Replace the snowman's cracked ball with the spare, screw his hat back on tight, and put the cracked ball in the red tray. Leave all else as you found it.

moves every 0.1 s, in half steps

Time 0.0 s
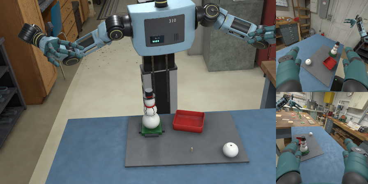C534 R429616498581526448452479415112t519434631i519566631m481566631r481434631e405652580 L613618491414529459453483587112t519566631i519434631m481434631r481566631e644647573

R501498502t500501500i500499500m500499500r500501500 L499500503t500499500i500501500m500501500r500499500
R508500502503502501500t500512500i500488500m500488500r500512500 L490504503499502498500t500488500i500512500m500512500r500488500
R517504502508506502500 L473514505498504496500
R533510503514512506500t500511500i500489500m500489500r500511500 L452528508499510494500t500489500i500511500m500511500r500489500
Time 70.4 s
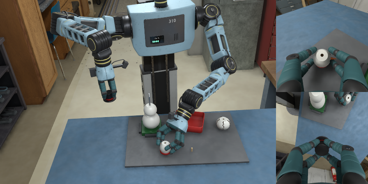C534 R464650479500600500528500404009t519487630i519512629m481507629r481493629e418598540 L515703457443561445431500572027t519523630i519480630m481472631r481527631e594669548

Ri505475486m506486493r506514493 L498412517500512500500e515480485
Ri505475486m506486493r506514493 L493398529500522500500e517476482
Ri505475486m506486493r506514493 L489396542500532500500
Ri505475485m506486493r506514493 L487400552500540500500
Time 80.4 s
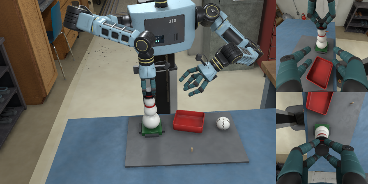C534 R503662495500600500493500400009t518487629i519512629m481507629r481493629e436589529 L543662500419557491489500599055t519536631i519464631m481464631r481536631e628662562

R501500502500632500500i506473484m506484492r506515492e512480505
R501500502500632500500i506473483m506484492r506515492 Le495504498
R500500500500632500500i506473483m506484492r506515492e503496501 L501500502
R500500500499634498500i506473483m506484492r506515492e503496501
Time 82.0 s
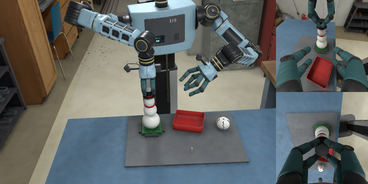C534 R503662495500600500514500599009t518487629i519512629m481507629r481494629e438586530 L543662500418557491489500599055t519536631i519464631m481464631r481536631e628662562

R496500502500632500500i506473483m506484492r506515492e504502498
R499502503501632502500i506473483m506484492r506515492e506498499
R499502503501632502500i506473484m506484492r506515493e504504495
R499500503500632500500i506473484m506484492r506515493e505498497
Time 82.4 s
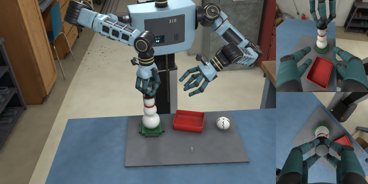C534 R503662495500600500581500558009t518487629i519512629m481507629r481494629e438586530 L543662500419557491489500599055t519536631i519464631m481464631r481536631e628663562

R497500504500632500500i506473484m506484492r506515493
R497500504502608499500i506473483m506484492r506515492
R497500504502566499500i506473483m506484492r506515492
R499500503i506473484m506485492r506515493
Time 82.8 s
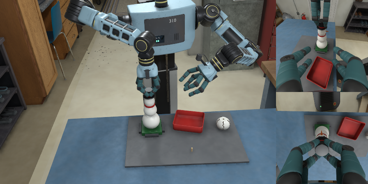C534 R503662495500600500600500496009t518487629i519512629m481507629r481494629e439584531 L543662500419557491489500599055t519536631i519464631m481464631r481536631e628662562

Ri506473484m506485492r506514493
Ri506473484m506485492r506514493
R499500503500500500500i506473484m506485492r506514493
Rt498517492i506473484m506485492r506514493
Ri506473484m506485492r506514493
Rt499509497i503486494m503492497r503507497
Rt501500500i500501500m500499500r500501500
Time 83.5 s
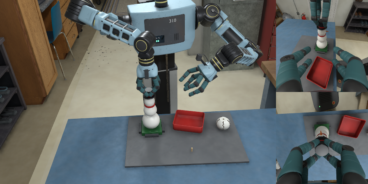C534 R503662495500600500600500493009t518487630i519513630m481507629r481493629e439583531 L543662500419557491489500599055t519536631i519464631m481464631r481536631e628662562

Rt500498500i500502500m500502500r500498500
Rt500496500i500504500m500504500r500496500
Rt499492500i500507500m500512500r500488500
Rt499491500i500508500m500515501r500484501
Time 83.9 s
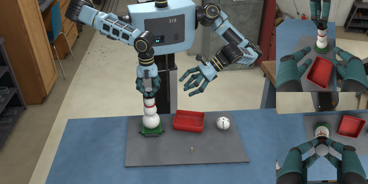C534 R503662495500600500600500493019t519482630i519518630m481511630r481489629e439583531 L543662500419557491489500599055t519536631i519464631m481464631r481536631e628662562

Rt500492501i500508501m500516501r500484501
Rt500498501i500502501m500508501r500491501
R499498503500476500500t500501501m500502501r500498501e497512495
R499498503500434500500m500498500
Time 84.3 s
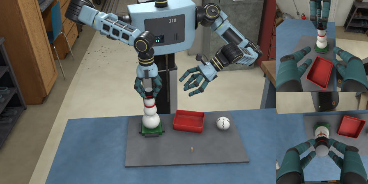C534 R503662495500600500600500496030t518477631i519523631m481524631r481476631e439584531 L543662500419557491489500599055t519536631i519464631m481464631r481536631e628662562

R499500503500394500500m500498500r500502500e489526488
R499500503500374500500
R499500503500368500500r500501500e488528486
R499498503500368500500
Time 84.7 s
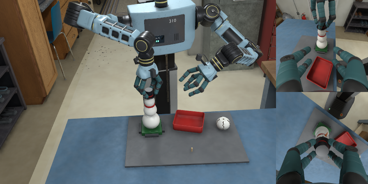C534 R503662495500600500579500561028t518478631i519522631m481523631r481477631e437588529 L543662500419557491489500599055t519536631i519464631m481464631r481536631e628662562

R501498502500368500500e492526489
R501498502500368500500
R499500503498368501500e493524490
R499500503500368500500
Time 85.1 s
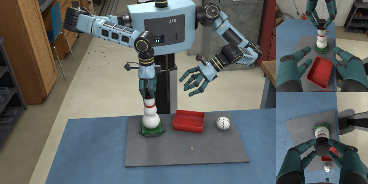C534 R503662495500600500512500599028t518478631i519522631m481522631r481478631e435592528 L543662500419557491489500599055t519536631i519464631m481464631r481536631e628662562

R499500503500368500500
R499498503500368500500
R499498503499368498500
R499498503500366500500
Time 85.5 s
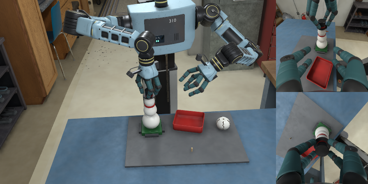C534 R503662495500600500436500577028t518478631i519522631m481522631r481478631e434594527 L543662500419557491489500599055t519536631i519464631m481464631r481536631e628662562

R499498503500366500500e503498501
R501498502500366500500
R501500502500368500500
R501500502500368500500e502498499
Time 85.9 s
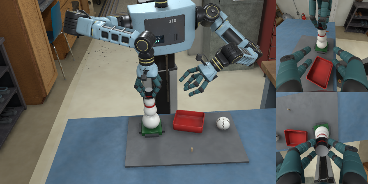C534 R503662495500600500400500507028t518478631i519522631m481522631r481478631e435594527 L543662500419557491489500599055t519536631i519464631m481464631r481536631e628662562

R498500501500368500500
R499498503499368498500
R499498503500368500500
R499498503500368500500e503496501
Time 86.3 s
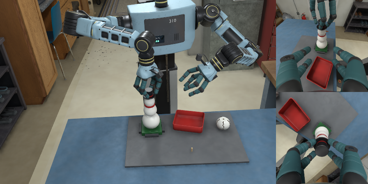C534 R503662495500600500426500433028t518478631i519522631m481522631r481478631e434595527 L543662500419557491489500599055t519536631i519464631m481464631r481536631e628662562

R499498503500368500500
R499498503500366500500
R499498503500366500500e502498499
R499500503500366500500
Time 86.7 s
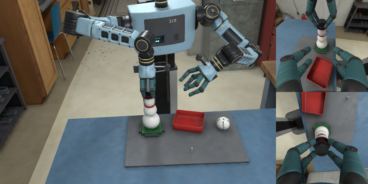C534 R503662495500600500497500400028t518478631i519522631m481522631r481478631e434594527 L543662500419557491489500599055t519536631i519464631m481464631r481536631e628662562

R499500503500368500500
R501500502500368500500
R501498502501392502500e498520492
R500498500501434502500
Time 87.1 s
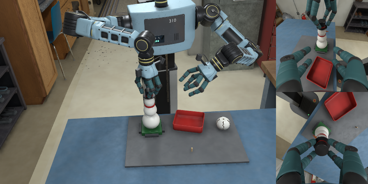C534 R503661495500600500568500427028t518478631i519522631m481522631r481478631e434595527 L543662500419557491489500599055t519536631i519464631m481464631r481536631e628662562

R499500503
R499500503500494500500
hold
hold
Rt500510500i500495500m500490500r500510500
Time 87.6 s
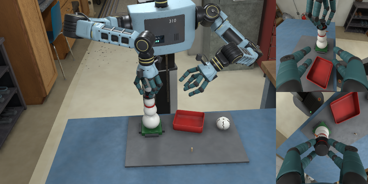C534 R503662495500600500576500435028t518478631i519522631m481522631r481478631e434597526 L543662500419557491489500599055t519536631i519464631m481464631r481536631e628662562

hold
Rt500505500i500495500m500495500r500505500
Ri500495500m500496500r500504500
Rt500499500i500495500
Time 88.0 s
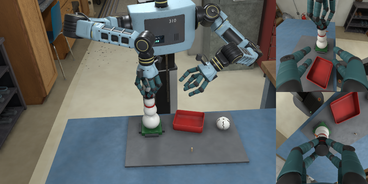C534 R503662495500600500576500435016t518484631i519516631m481514631r481486631e434597526 L543662500419557491489500599055t519536631i519464631m481464631r481536631e628662562

Rt500501500i500499500m500499500r500501500
Rt500510496i500488495m500488495r500513495
Rt500518492i500477488m500477488r500524487
R499498503500524500500t500520490i500472484m500472484r500528483
R499498503500566500500t500514493i500479489m500478488r500521488
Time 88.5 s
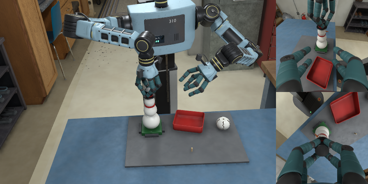C534 R503662495500600500574500433006t519490629i519511629m481510629r481491629e434597526 L543662500419557491489500599055t519536631i519464631m481464631r481536631e628662562

R499496503500606500500t500508497i500486494m500485493r500513494
R499496503500626500500t499508497r500514494
R501496502500632500500t499510496i500484492m500483491r500516492e507482505
R501496502498632501500t499512495i500482491m500481490r500519490
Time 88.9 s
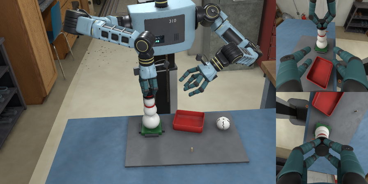C534 R503662495500600500515501401006t519489630i519511629m481510629r481490630e435593528 L543662500419557491489500599055t519536631i519464631m481464631r481536631e628662562

R501498502497632499500
R499498503498632501500t499511495m500482490r500518490e507480505
R499498503499632498500t499510495i500483491m500483491r500517491
R499498503500632500500t499510496i500484492
